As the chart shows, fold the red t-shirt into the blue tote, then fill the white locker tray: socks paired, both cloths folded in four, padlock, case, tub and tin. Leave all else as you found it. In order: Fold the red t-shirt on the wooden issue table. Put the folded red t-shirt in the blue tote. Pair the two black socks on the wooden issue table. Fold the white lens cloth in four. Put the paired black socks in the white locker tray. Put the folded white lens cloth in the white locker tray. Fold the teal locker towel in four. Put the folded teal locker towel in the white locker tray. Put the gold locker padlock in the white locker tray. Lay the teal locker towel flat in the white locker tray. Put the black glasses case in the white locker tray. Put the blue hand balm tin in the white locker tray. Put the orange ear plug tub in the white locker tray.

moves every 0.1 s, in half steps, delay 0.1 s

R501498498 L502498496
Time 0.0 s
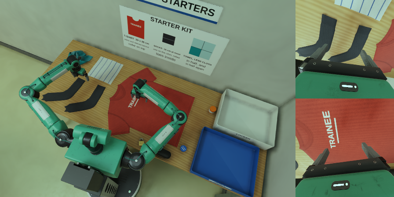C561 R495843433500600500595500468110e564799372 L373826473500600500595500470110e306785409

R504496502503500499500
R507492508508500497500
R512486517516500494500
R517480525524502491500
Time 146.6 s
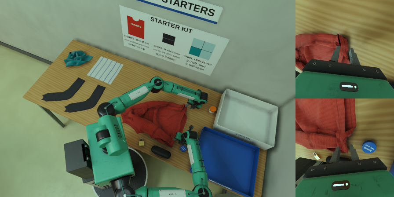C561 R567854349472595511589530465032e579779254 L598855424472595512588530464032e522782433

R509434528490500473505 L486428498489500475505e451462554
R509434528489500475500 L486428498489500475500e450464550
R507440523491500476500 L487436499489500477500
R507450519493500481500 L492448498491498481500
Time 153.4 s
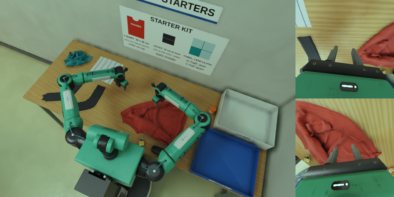C561 R535836421500600500571500570046e591761351 L458834454500600500579500438046e369772425

R541502497501492498500 L498498471500534500500
R540502499500492500500 L499498469500534500500
R540500499500492500500 L498498471500534500500
R541502497500492500500 L498500471500534500500
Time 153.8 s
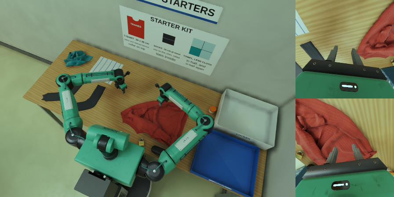C561 R543837421500600500567500574049e595763347 L458834449500600500561500421046e367771425

R541502497500492500500 L498500471500534500500
R541502497501492498500e510502487 L498500471500532500503
R540500499503492499500e510502487 L498500471500532500500
R540500499502492501500e510502487 L498500471500534500500
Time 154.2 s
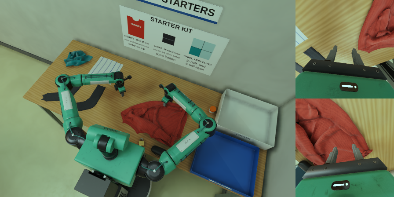C561 R552838421500600500562500578049e598764344 L457835443500600500540500408049e366772424

R540502499500492500500 L499498469500534500500
R540502499500492500500 L499498469500534500500
R541502497501492498500 L498500471500534500500
R541500497501492498500 L498500471500534500500
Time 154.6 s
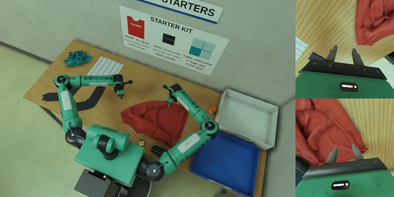C561 R560839421500600500558500582049e600764340 L457835437500600500516500401049e365772424

R538500498500492500500 L498498471500534500500
R538500498500494500500 L498498471500534500500e500498500
R540502499500494500500 L498500471500534500500e500496500
R541502497500492500500 L498500471500534500500e500496500
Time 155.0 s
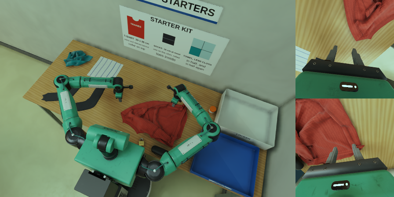C561 R569839421500600500553500585049e603765337 L457835431500600500491500400049e364772423

R541502497500492500500 L498500471500534500500
R540502499501492498500 L498498471500534500500
R538502498501492498500 L498498471500532500500
R538500498501492498500e503498493 L498500471500532500500
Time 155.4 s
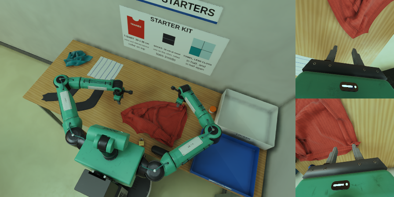C561 R577840421500600500548500588049e604767334 L457835425500600500467500406049e364772423

R541500497500492500500 L498500471500534500500
R540500499500492500500 L498500471500534500500
R538502498500492500500 L497500472500534500500
R536502499500492500500 L497500472500532500500
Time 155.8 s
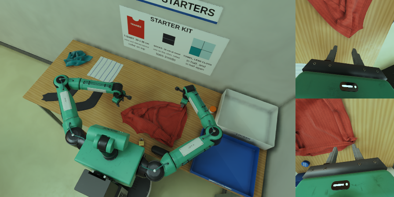C561 R586840421500600500543500590049e606767332 L457835420500600500445500416049e364772423

R529500498 L497498479500526500500
R521500499501496498500 L497498483500518500500
R510498498
hold
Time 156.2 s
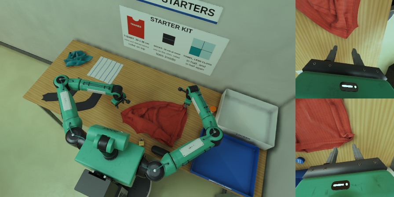C561 R591841421500600500539500592049e606768331 L456836416500600500432500427049e364773423

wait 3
R496498498
R496496498 L496498498
R496496498
hold
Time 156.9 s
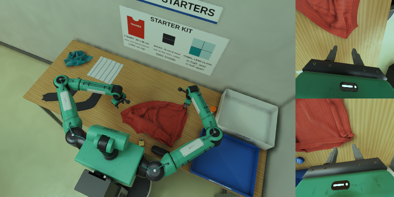C561 R591841421500600500539500592049e606768331 L456836416500600500432500427049e363773423

hold
hold
R498502499 L501502498500494500500
R497504501 L501506498500488500500
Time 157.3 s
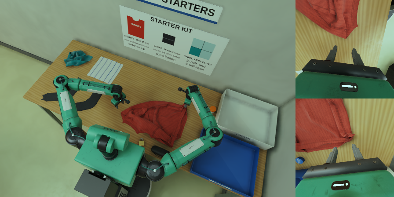C561 R591841421500600500539500592049e606768331 L456835416500600500432500427049e363773423

R498508504 L501512498500480500500
R497512505500500500503 L501516498500472500500e505504503
R496514505 L503518499500468500500e503504504
R496514505 L503518499501466498500e504508502
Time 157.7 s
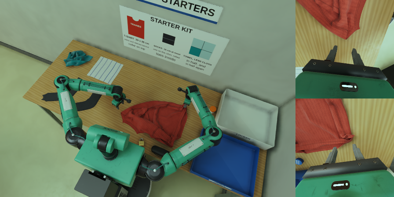C561 R591843422500600500539500592052e606769332 L456839416500600500445500416049e364773423

R497512505e492508516 L504518497500466500500
R497514505e492506512 L502518496500466500500
R497512507 L504516497500468500500
R496516505 L501520498500468500500
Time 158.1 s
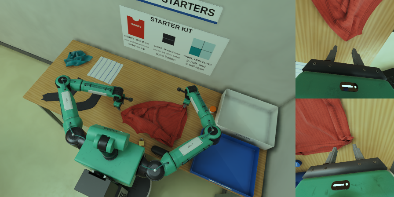C561 R590846424500600500539500592052e605770334 L457843416500600500467500406049e365775424

R497512505 L503516499500466500500
R498514504 L503518499500466500500
R497514505 L504518497500466500500
R496514505 L503518499500468500500
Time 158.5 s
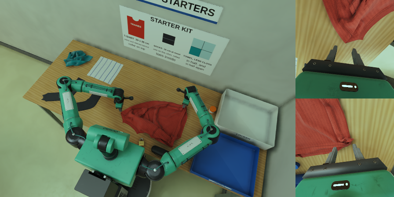C561 R590850425500600500539500592052e604772336 L458847416500600500491500400049e366778424

R496514505 L501518498500468500500
R497512505 L501518498500466500500
R497512505 L504516497500466500500
R497514505 L504516497500468500500e505508503
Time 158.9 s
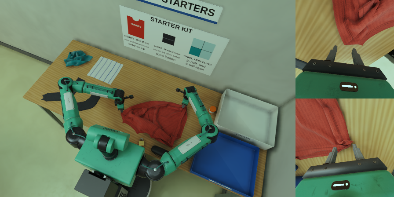C561 R590853427500600500539500592052e603774338 L458851416500600500515500401049e367780425

R497514505 L504518497500468500500e505508503
R497514505 L503518499500466500500e505508503
R496514505 L501520498502466501500
R496512505 L503518499502468501500
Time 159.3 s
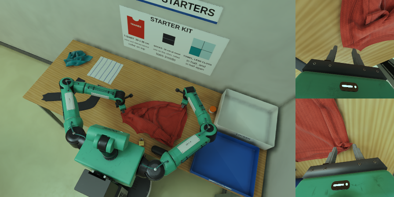C561 R589856428500600500539500592052e602775339 L459855416500600500538500408049e368782425

R497512505 L502518496500468500500
R498514504500500500503 L501516498500468500500
R497516505 L503516499501468498500
R496516505 L504520497500472500500
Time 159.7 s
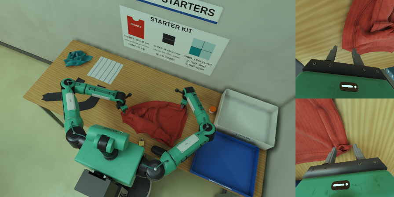C561 R589859430500600500539500592055e601777341 L460859416500600500559500419049e369785425

R496518503 L501522498500482500500
R500522500 L499524497500492500500
R501524498 L499526497
R499524497 L499526497
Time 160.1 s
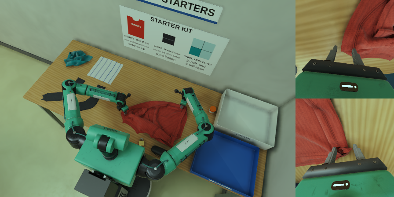C561 R589864430500600500539500592055e600780343 L460864416500600500568500427049e369788425

R499524497 L500524500
R499526497e491512509 L499524497e506510501
R498520499 L499520497e508504502
R498512499 L500512500
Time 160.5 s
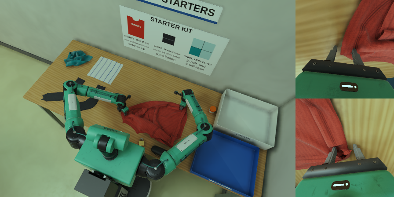C561 R589869430500600500539500592055e599783343 L460869416500600500568500426049e370791425

L500506500
R499508497502500501500
hold
hold
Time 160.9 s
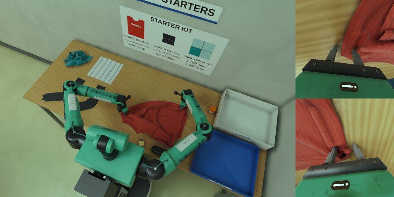C561 R589870430500600500539500592055e599783344 L460870416500600500568500426049e370791425

hold
R496508494497500501492 L502504496498498499492
R495508491495500502484 L503506495497498496485
R494508489494500504500 L504506495495500496500
R495508491494500504490 L503506495494500495492
